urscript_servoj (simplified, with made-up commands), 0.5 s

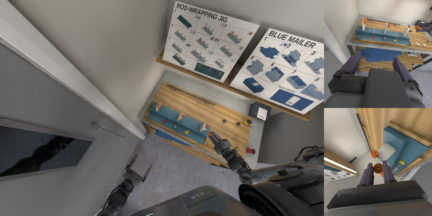R joints -10 66 -91 103 74 -8 -12, 217 -376 158, 88 5 -47, -45 39 -80, 28. L joints -52 31 -15 120 -16 4 -2, 200 104 201, 60 -68 -42, -75 -66 0, 94. Torso joints 650. Base. Camera 213 -17 957, 34 -11 -93, -31 -95 0
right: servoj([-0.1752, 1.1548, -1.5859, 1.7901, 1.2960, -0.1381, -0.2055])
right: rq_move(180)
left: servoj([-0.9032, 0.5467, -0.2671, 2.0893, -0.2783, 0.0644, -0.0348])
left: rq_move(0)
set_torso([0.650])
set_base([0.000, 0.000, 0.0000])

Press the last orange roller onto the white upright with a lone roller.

right: servoj([-0.1819, 1.1177, -1.5811, 1.7149, 1.2949, -0.0896, -0.1229])
right: rq_move(210)
left: servoj([-0.9030, 0.5464, -0.2672, 2.0888, -0.2782, 0.0653, -0.0350])
set_base([0.000, 0.000, -0.0001])
